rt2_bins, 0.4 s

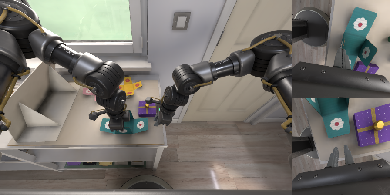R 424 -50 55, 0 29 -96, 100 1 0, 18. L 378 113 90, 0 0 -100, 100 1 0, 0. Base. Head 0 50. Camera 127 0 601, 64 0 -77, 0 -100 0

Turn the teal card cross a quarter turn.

0 128 128 128 128 128 128 214 128 128 128 128 128 128 209 128 128 128 128 128
